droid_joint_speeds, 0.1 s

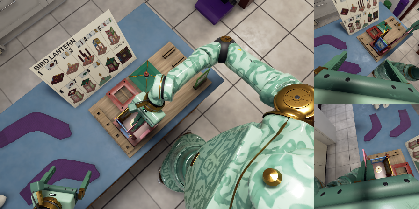R joints 57 30 -62 118 90 -84 26, 395 14 1175, 17 62 -77, 97 -26 0, 2. L joints 51 61 -40 104 121 -87 -7, 479 266 1217, 28 -57 -78, -90 -44 0, 110. Torso joints 512. Base. Camera 278 56 1938, 12 -19 -98, -84 -54 0

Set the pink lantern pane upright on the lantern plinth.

[-0.01, -0.01, 0.00, -0.03, -0.01, 0.02, -0.03, 1.00, 0.00, 0.00, 0.00, -0.01, 0.00, 0.00, 0.00, 0.00, 0.000, 0.000, 0.000, 0.00]
